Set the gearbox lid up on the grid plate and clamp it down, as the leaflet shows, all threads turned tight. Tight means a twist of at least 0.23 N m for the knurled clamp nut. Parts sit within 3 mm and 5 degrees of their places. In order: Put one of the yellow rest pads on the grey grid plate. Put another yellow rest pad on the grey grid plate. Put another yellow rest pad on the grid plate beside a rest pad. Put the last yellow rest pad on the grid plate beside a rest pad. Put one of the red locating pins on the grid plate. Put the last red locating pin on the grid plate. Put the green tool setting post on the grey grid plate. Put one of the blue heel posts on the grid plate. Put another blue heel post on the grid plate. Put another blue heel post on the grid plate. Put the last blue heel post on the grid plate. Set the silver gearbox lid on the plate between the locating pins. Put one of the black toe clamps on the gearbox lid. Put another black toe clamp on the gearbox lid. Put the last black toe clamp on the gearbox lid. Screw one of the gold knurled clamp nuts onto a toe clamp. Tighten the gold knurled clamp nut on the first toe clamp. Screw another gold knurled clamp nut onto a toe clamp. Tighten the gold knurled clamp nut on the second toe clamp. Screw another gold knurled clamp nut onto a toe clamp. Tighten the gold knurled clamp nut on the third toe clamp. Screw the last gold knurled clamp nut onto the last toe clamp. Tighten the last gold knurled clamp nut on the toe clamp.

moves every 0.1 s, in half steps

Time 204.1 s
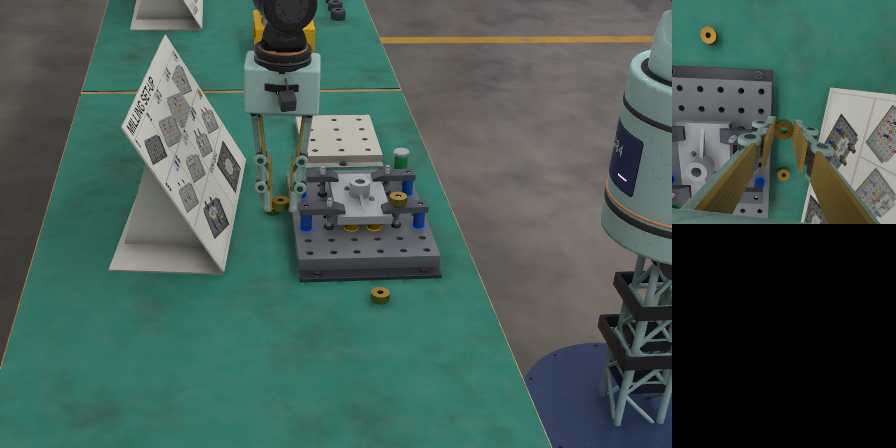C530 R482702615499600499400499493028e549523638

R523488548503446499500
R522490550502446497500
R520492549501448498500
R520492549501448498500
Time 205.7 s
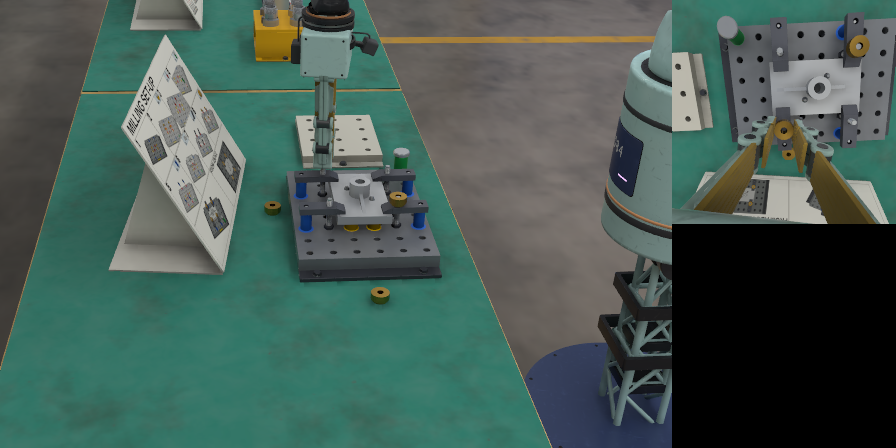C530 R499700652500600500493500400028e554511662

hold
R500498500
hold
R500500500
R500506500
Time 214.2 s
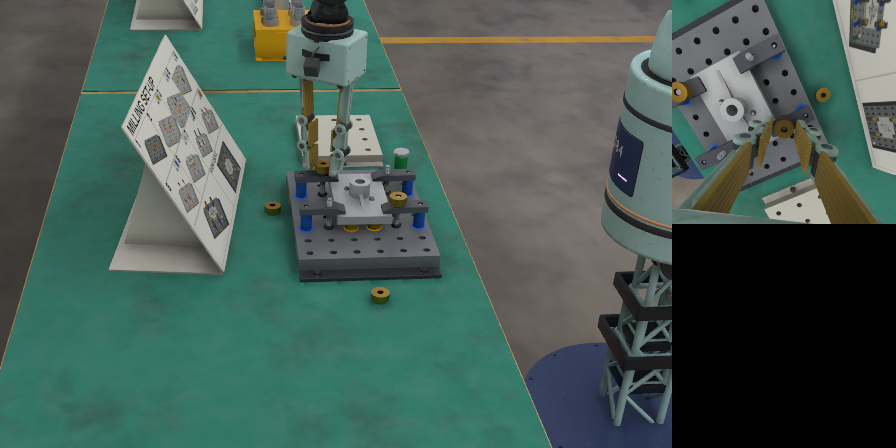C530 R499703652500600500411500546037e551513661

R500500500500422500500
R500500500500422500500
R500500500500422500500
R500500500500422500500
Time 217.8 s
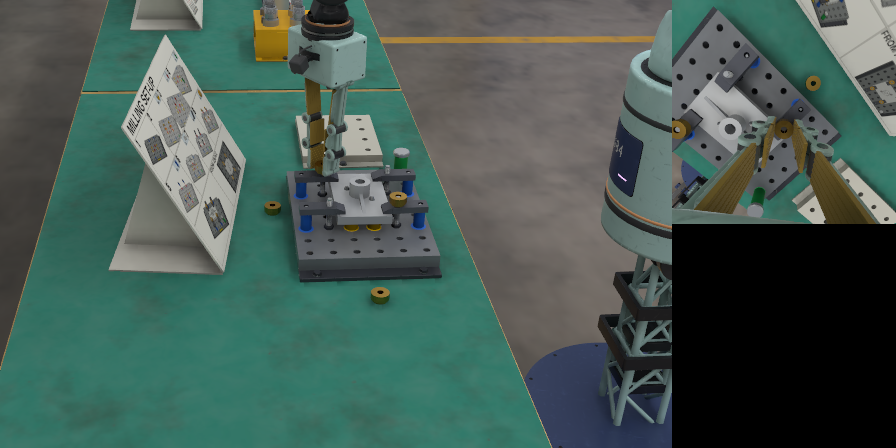C530 R498703652500600500432500573028e552513661

R502500501500578500500
R502500501498578499500
R502500501498578499500
R502500501500580500500
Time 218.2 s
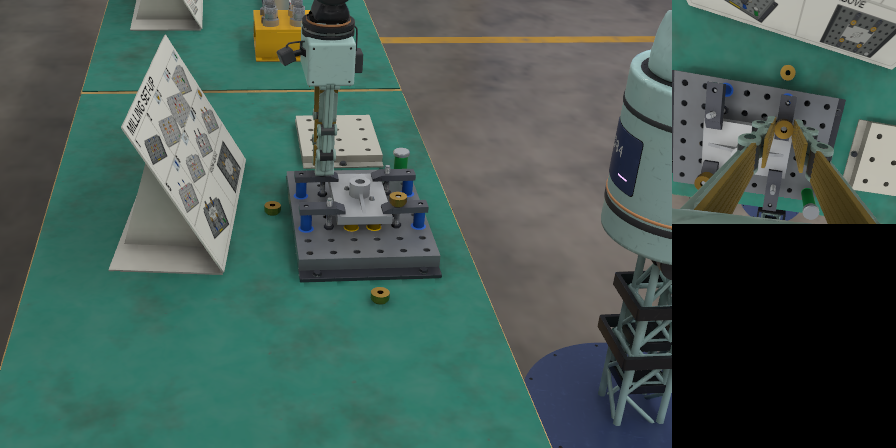C530 R498703652499600500486500599028e552513661

R502500501498580499500
R502500501498578499500
R502500501498578499500
R502500501500578500500
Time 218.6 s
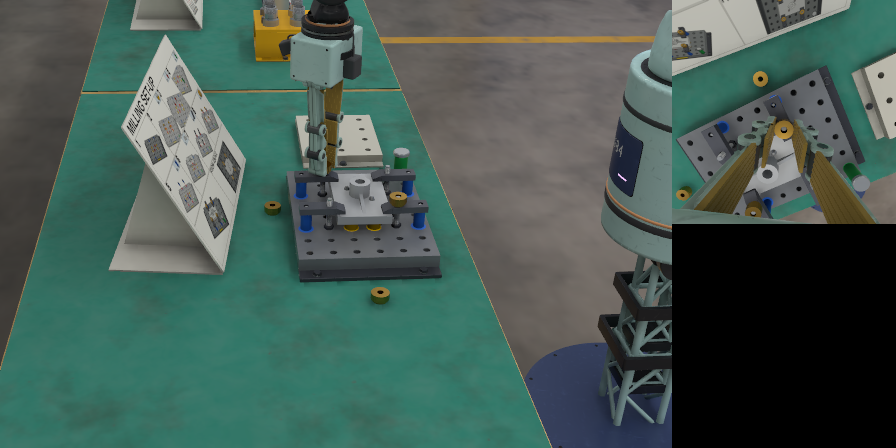C530 R498703652500600500553500585028e551513661

R502500501500578500500
R502500501500580500500
R500500500500578500500
R500500500498578499500
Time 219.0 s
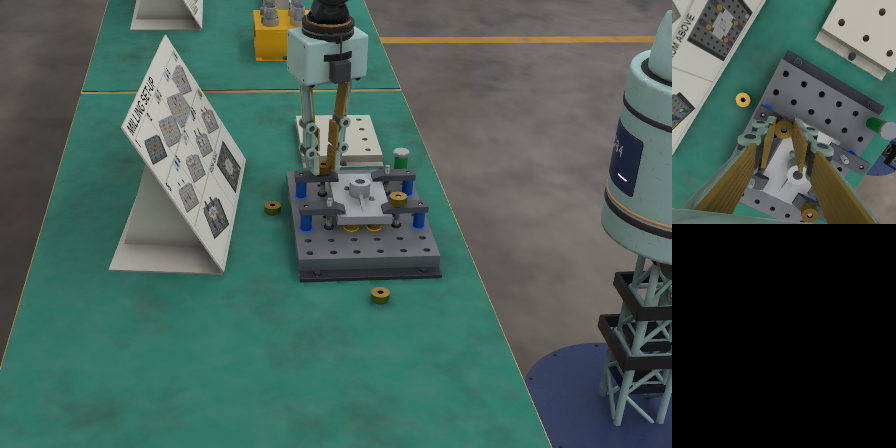C530 R498703652500600500592500539028e551513661

R500500500500580500500
R502500501500580500500
R500500500500578500500
R500500500498578499500
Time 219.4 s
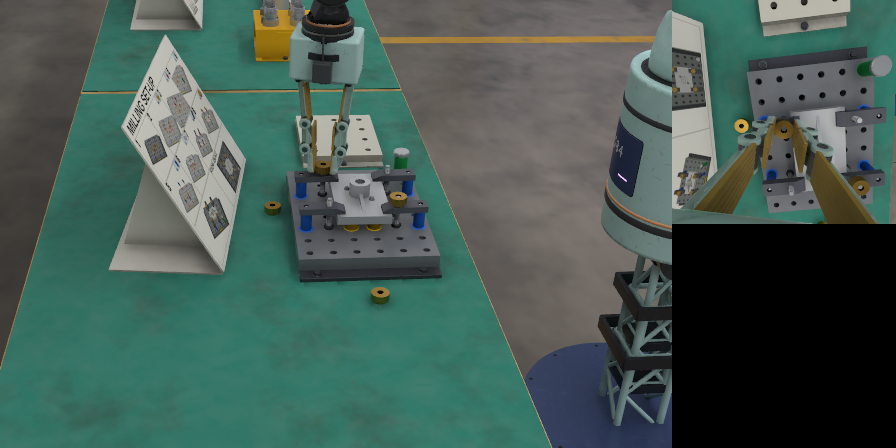C530 R499703652500600500598500479028e551513661

R500500500500578500500
R500500500501578498500
R500500500498580499500
R500500500499578502500
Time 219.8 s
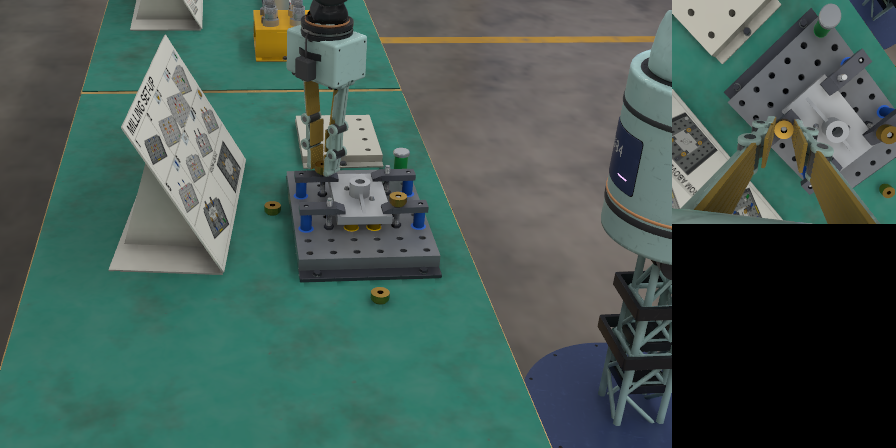C530 R499703652500600500567500426028e551513661

R500500500500570500500
R500500500501542498500
hold
hold
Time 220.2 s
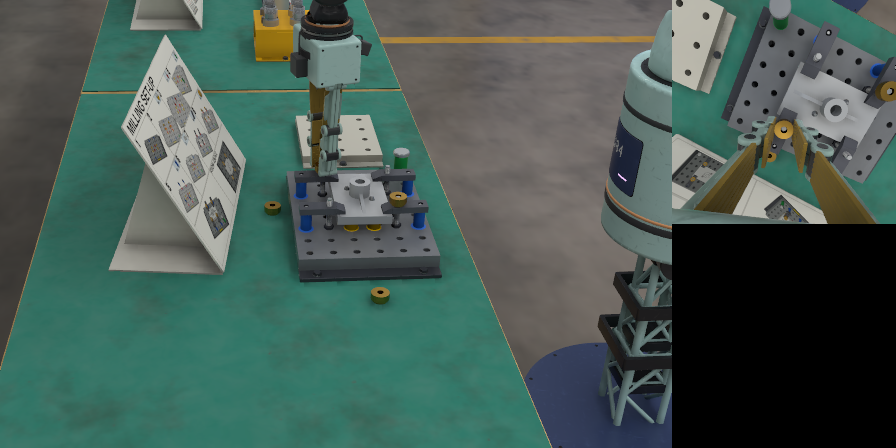C530 R499703652500600500539500408028e551514661

R500500500500500500510
R500500500500500500509
hold
hold
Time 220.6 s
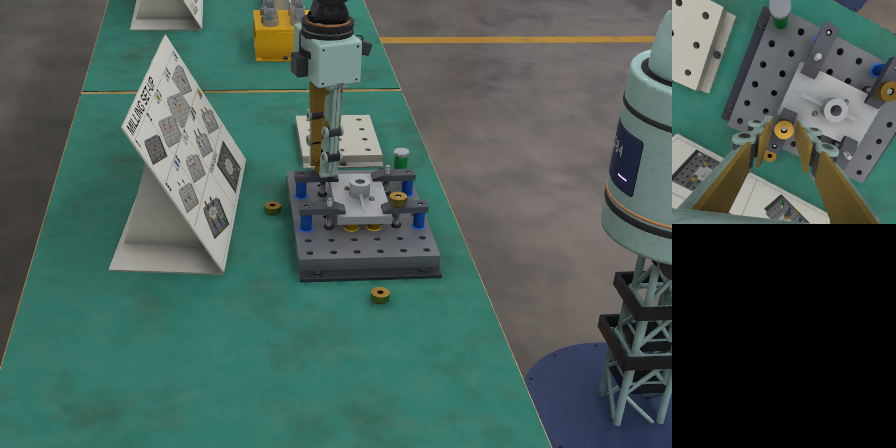C530 R499703652500600500539500408038e551513661

hold
R500500500500478500500
R500500500500446500500
R500500500500426500500
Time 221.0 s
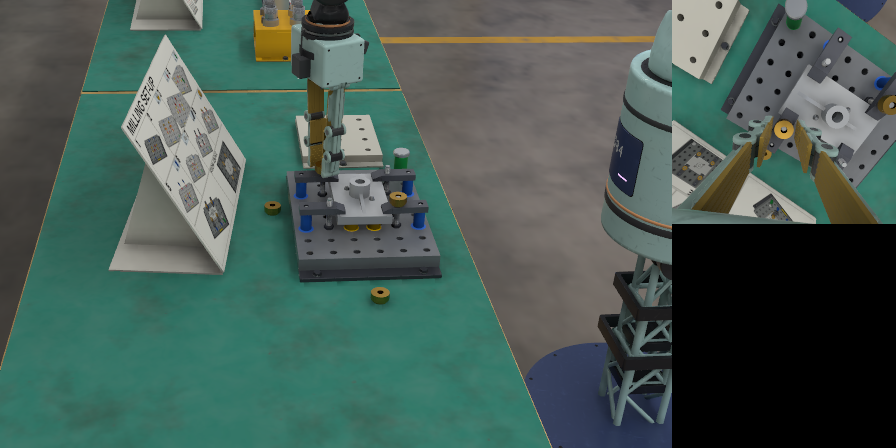C530 R499703652500600500557500418038e551513661

R500500500500420500500
R500500500500422500500
R500500500500422500500
R500500500500422500500
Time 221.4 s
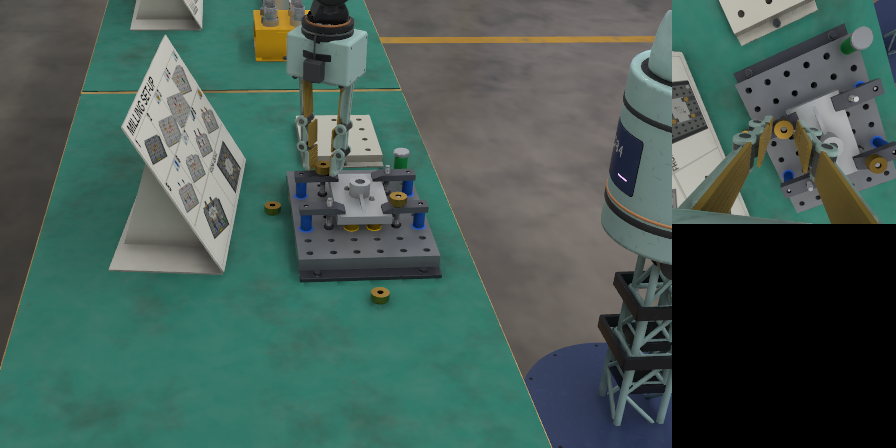C530 R499703652500600500594500465038e551513661

R500500500500422500500
R500500500500422500500
R500500500500420500500
R500500500500422500500
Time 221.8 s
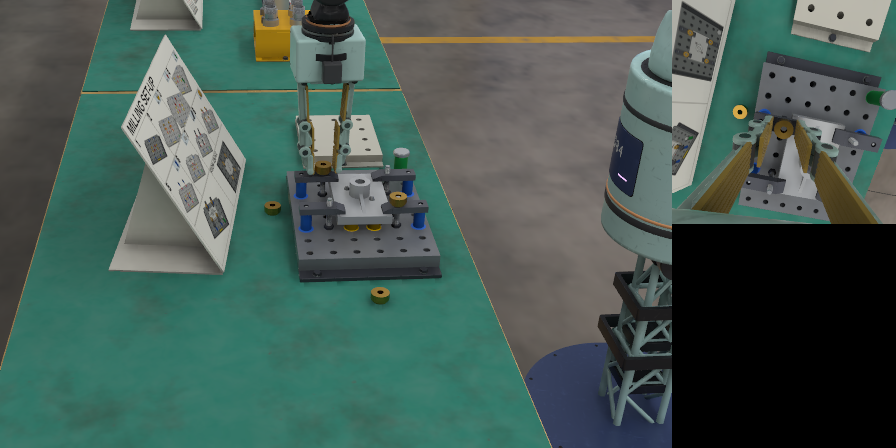C530 R499703652500600500597500526038e551513661

R500500500500422500500
R500500500500422500500
R500500500500422500500
R500500500500422500500
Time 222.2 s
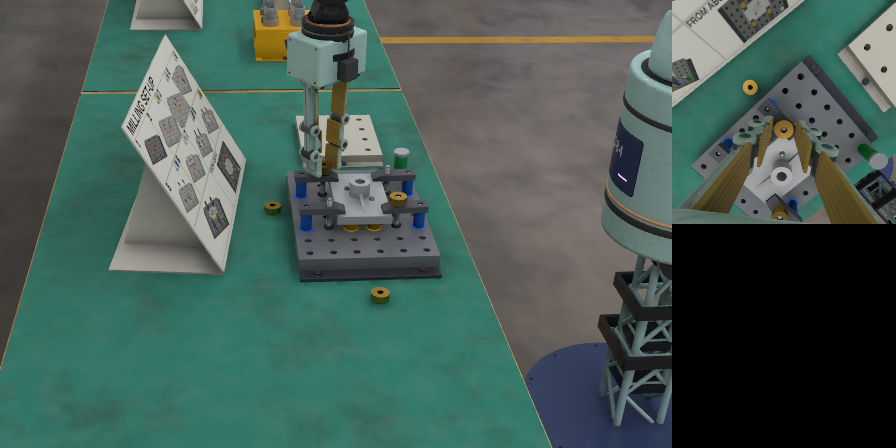C530 R499703652500600500564500577038e551513661

R500500500500422500500
R500500500500420500500
R500500500500422500500
R500500500500422500500
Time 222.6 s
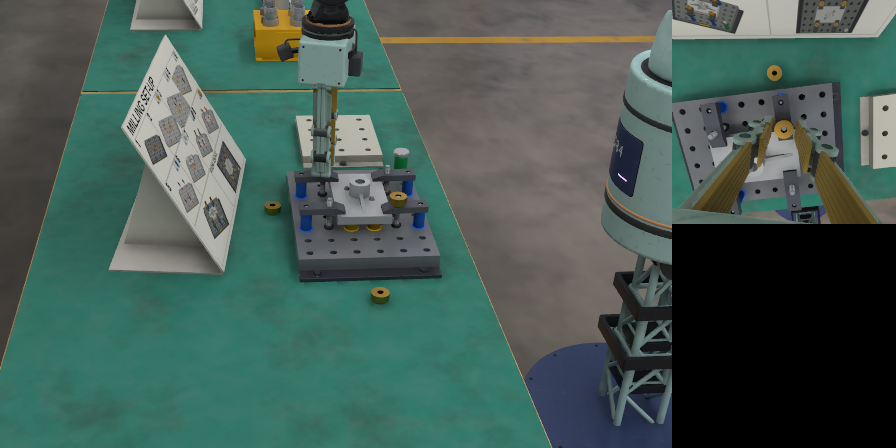C530 R499703652500600500515500599038e551513661

R500500500500422500500
R500500500500422500500
R500500500500422500500
R500500500500420500500
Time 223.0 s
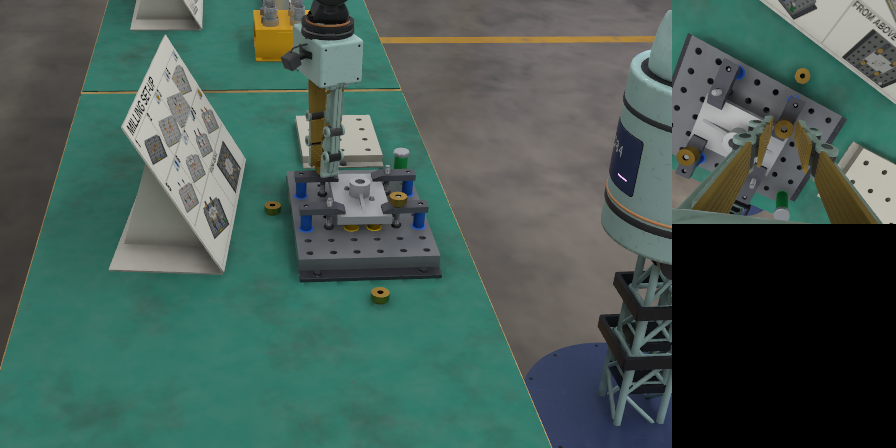C530 R499703652500600500449500586038e551513661

R500500500500422500500
R500500500500422500500
R500500500500422500500
R500500500500422500500
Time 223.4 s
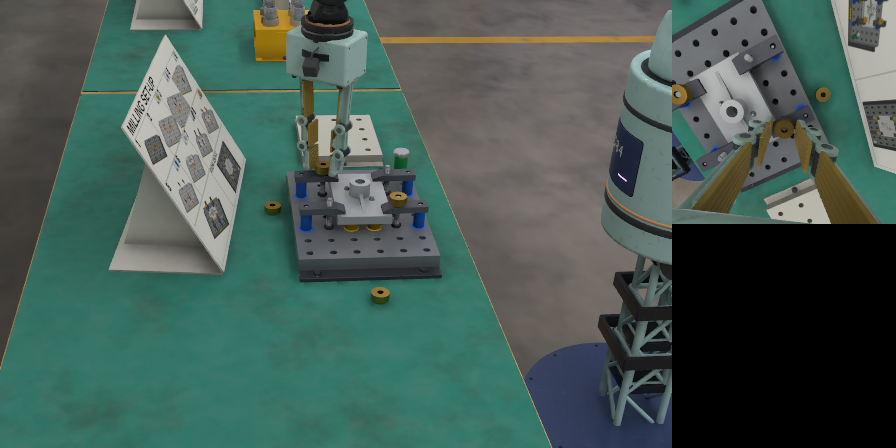C530 R499703652500600500409500541038e551513661

R500500500500422500500
R500500500500422500500
R500500500500422500500
R500500500499422502500
